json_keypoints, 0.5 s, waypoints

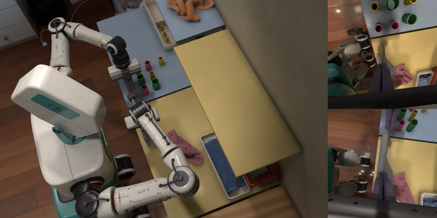R 303 64 164, 1 24 -97, 100 -3 0, 2. L 307 226 167, -1 -38 -93, 100 -3 0, 2. Base. Camera 267 -600 1515, 9 46 -88, 93 -35 -9
{"right": {"points": [302.1, 35.1, 280.4, 292.3, 63.9, 163.8, 314.3, 63.2, 163.9]}, "left": {"points": [308.1, 271.6, 278.1, 318.5, 226.0, 167.1, 296.5, 226.6, 167.0]}, "base": [0.0, 0.0, 0.000]}

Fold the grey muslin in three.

{"right": {"points": [298.1, 35.2, 295.0, 289.1, 64.1, 178.4, 309.1, 63.6, 178.5]}, "left": {"points": [302.7, 271.7, 292.0, 311.7, 226.1, 180.8, 291.7, 226.7, 180.8]}, "base": [0.2, 0.0, 0.000]}
